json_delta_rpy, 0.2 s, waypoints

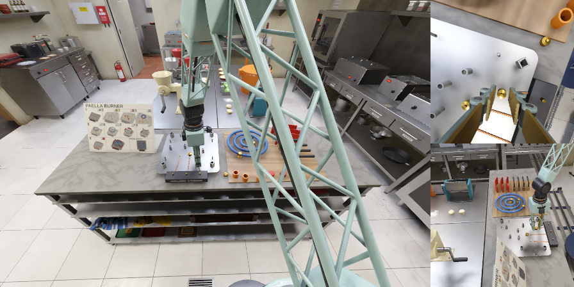R 675 290 51, 0 0 -100, -99 -16 0, 32. Camera 64 208 726, 74 -2 -67, -3 -100 0

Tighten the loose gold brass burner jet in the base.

{"arm": {"position": {"x": 0.2, "y": 0.0, "z": 0.0}, "rotation": {"roll": 0.0, "pitch": 0.3, "yaw": 20.9}}}
